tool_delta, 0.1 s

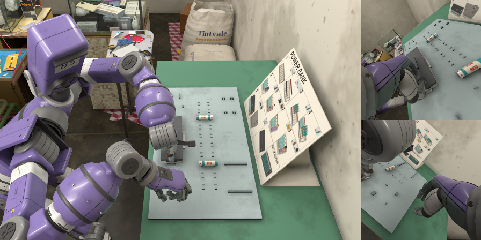R -31 786 539, 1 100 0, 99 -1 17, 26, tips 15 27 124, 24 67 125, 6 67 126, -10 40 66. L -38 873 768, 1 100 0, 1 0 -100, 6, tips 18 -31 107, 18 -61 108, 6 -44 64, -10 -42 58. Base. Camera 911, -1 68 73, 100 1 0

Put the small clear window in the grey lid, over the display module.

R500500500500500500501t500500500i500499500m500499500r500500500 L501499504500501502494t500496498i501505498m500500500r500501501 B500500500
